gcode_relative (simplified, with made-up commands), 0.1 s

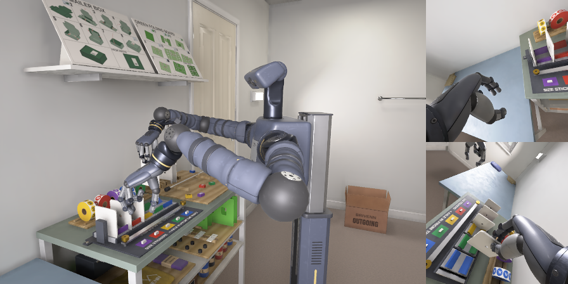R 541 -106 220, 1 4 -100, 49 87 4, 1, tips 15 37 124, 24 54 125, 6 52 125, -10 43 56, -22 42 51. L 478 330 192, 0 0 -100, -100 0 0, 38, tips 15 -20 124, 24 -73 125, 6 -73 125, -10 -40 66, -22 -39 59. Base. Camera 300 1069 492, -2 -99 -16, -100 2 0

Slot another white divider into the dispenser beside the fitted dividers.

T1 G91 G1 X2.7 Y19.8 Z-14.5 A-0.2 B-0.1 C0.9 S0.0
T2 G91 G1 X0.0 Y0.0 Z0.0 A0.0 B0.0 C0.0 S38.5
